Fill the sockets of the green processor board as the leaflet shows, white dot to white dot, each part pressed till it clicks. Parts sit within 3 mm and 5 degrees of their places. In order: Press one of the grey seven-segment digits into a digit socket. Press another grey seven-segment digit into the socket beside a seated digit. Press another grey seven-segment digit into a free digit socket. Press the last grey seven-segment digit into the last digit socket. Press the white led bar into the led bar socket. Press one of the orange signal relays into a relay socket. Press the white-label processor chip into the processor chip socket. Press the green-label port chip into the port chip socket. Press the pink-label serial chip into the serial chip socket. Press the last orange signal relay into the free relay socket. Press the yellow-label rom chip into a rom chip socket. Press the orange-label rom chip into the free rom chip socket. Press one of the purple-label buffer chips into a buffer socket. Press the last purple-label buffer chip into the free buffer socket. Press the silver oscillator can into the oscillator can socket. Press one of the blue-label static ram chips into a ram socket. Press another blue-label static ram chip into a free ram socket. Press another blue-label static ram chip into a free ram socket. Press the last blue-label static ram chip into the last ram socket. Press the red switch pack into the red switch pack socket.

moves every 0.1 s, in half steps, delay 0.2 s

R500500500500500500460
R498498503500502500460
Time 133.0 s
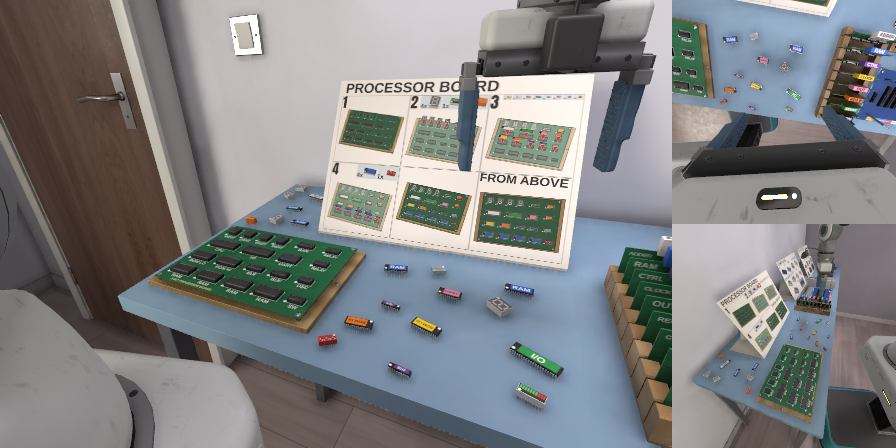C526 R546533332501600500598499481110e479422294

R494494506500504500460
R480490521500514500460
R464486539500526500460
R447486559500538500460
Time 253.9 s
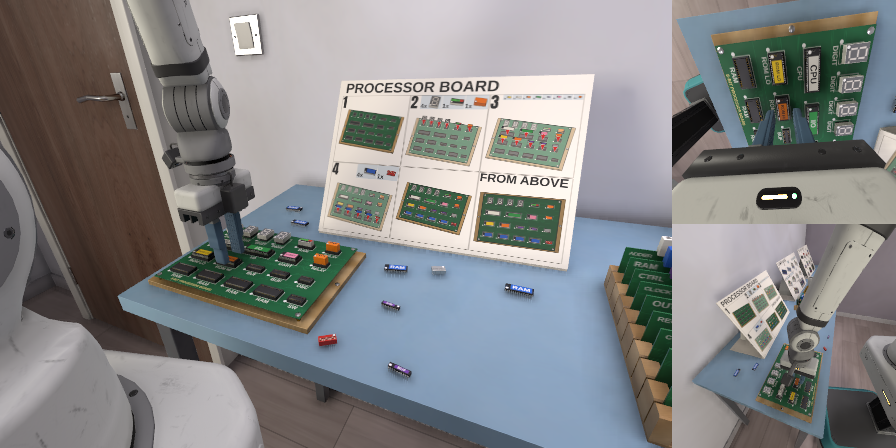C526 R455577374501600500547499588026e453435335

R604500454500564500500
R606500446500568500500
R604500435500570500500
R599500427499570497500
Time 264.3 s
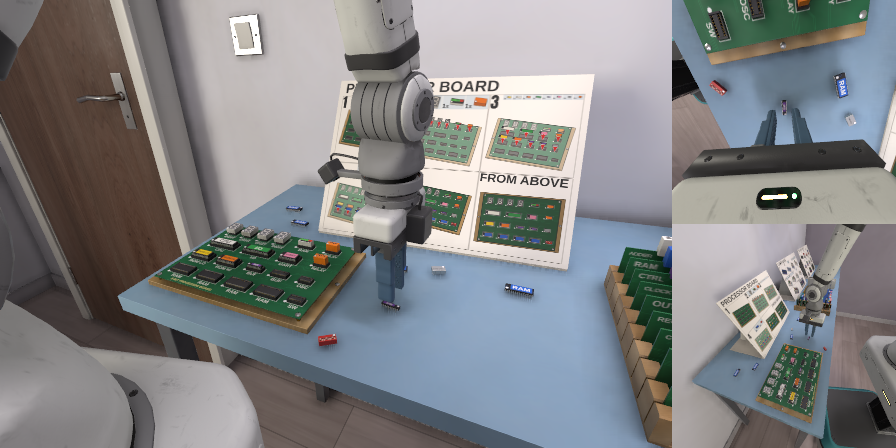C526 R515578347501600499551500586022e489435320

R503520499500504500500
R503522499500504500500
R500518500500504500500
R500512500
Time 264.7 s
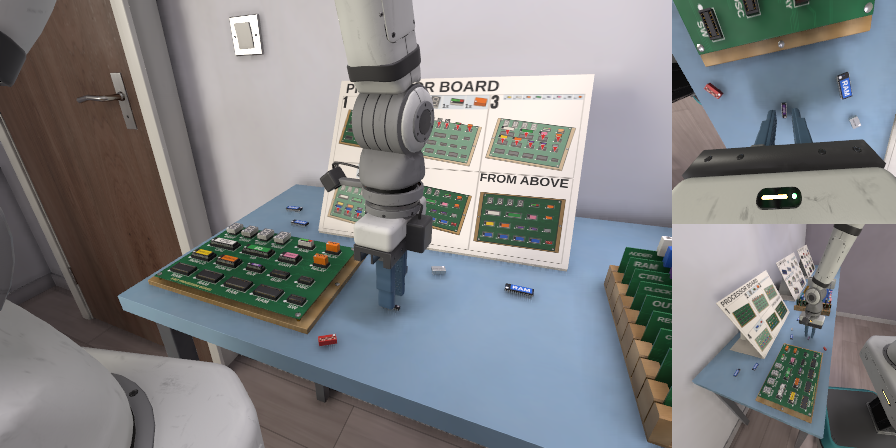C526 R516582347501600499553500585022e491437322

R500506500
R500502500500500500485
R500500500
hold
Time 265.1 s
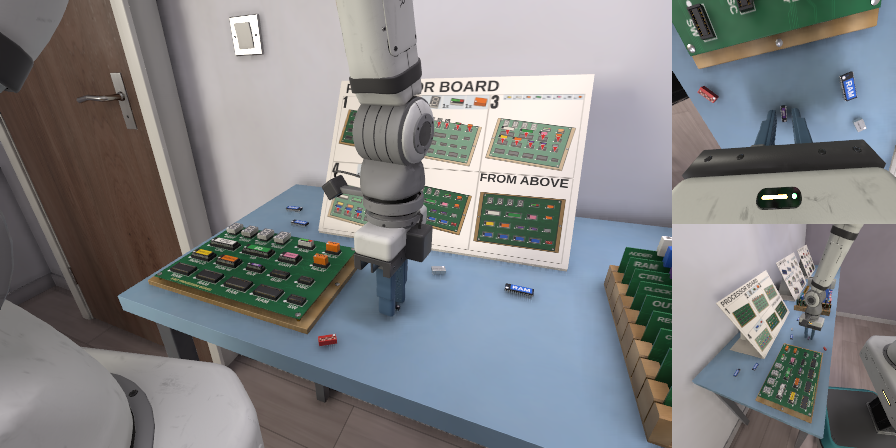C526 R516584347501600499554500584022e493439324

hold
hold
hold
hold
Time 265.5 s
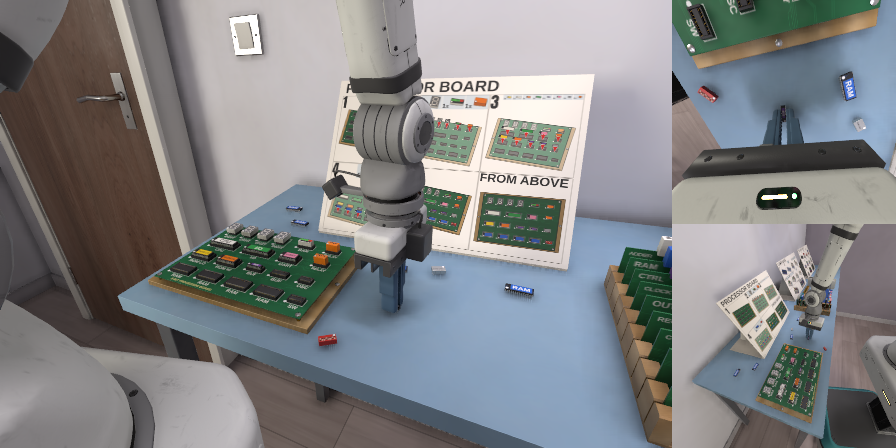C526 R516584347501600499554500584006e493439324

R500492500
R497482501500504500500
R492468502500514500500
R487456506500528500500
R478464510501550498500
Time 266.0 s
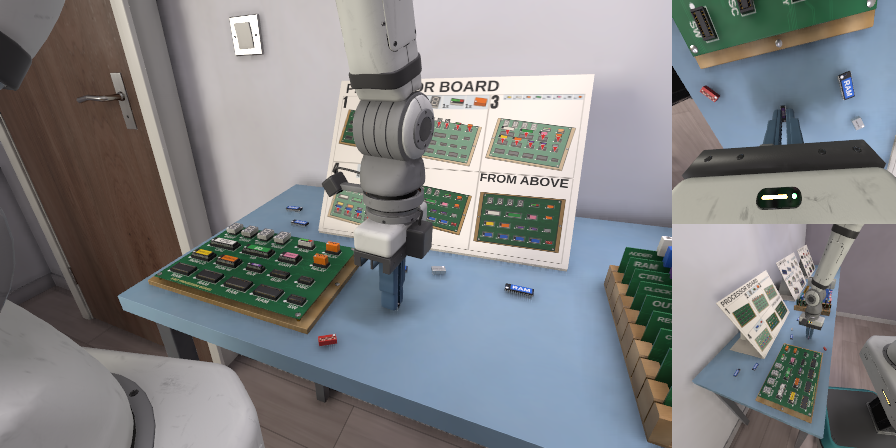C526 R515581347501600499556500583006e490436321

R468478513500566500500
R463492515500576500500
R460498515500582500500
R459498517500586500500
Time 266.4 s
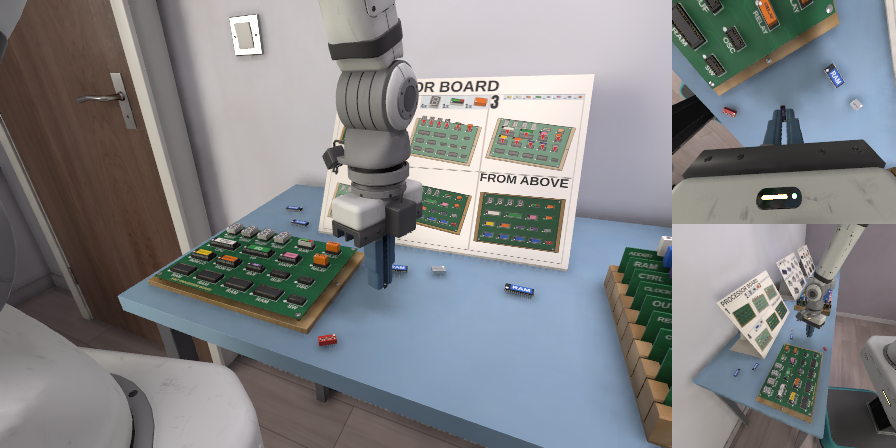C526 R510575349501600499584500555006e484432320

R461498518500586500500
R459500517501584498500
R459502517501584498500
R459500517502586501500
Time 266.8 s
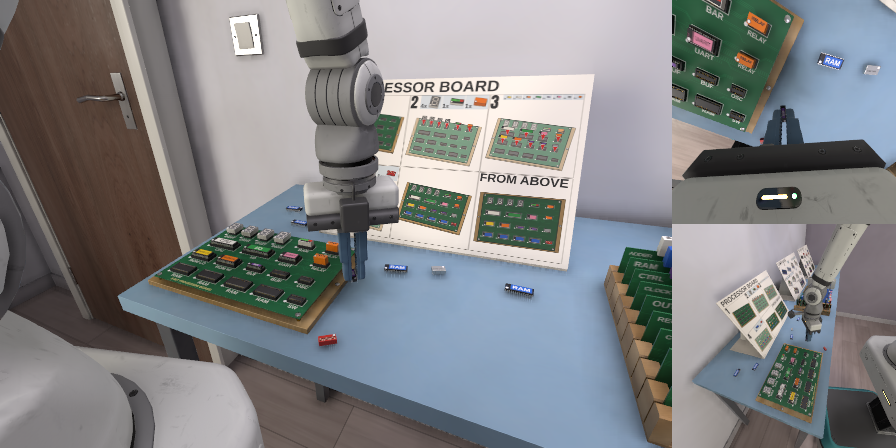C526 R501575353501600499600499495006e479431322

R462500516502586501500
R462500516500584500500
R461500518500584500500
R461500518500586500500
